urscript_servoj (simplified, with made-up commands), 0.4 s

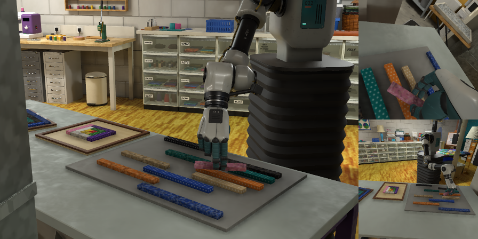R joints 30 25 76 17 -77 10, 553 -431 897, -13 4 -99, 95 -27 -13, 18, tips 15 30 124, 24 63 126, 7 64 125, -10 42 58, -22 41 52. Torso joints 399. Base. Camera 1618 -679 1316, -95 13 -27, 13 99 0
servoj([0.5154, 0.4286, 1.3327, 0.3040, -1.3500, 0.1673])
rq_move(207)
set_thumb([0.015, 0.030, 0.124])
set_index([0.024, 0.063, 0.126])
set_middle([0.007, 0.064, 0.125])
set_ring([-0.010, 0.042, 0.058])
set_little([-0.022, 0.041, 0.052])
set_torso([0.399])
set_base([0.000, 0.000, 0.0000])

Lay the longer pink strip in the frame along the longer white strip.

servoj([0.5128, 0.4337, 1.3308, 0.3101, -1.3448, 0.1681])
rq_move(247)
set_thumb([0.016, 0.038, 0.122])
set_index([0.023, 0.060, 0.124])
set_middle([0.006, 0.061, 0.124])
set_base([-0.001, -0.008, -0.0242])
